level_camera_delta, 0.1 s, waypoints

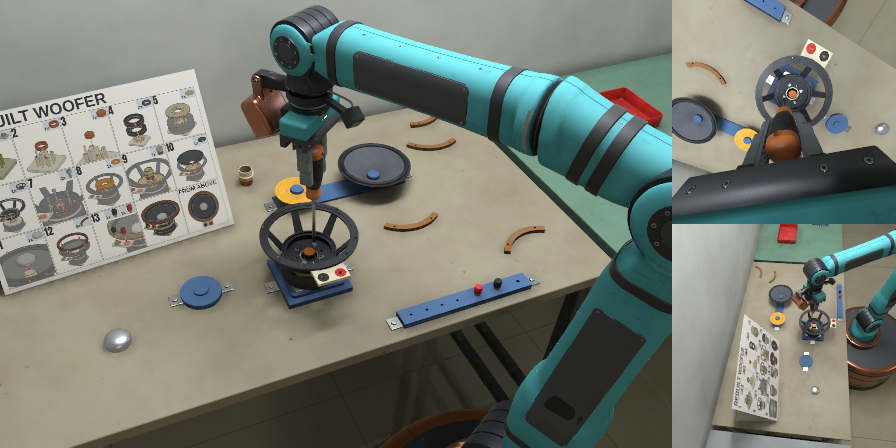R -18 679 899, 4 100 -3, -46 -1 -89, 33. Camera 901, 2 66 75, 100 -3 0

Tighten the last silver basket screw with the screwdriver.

R499500498499434500491
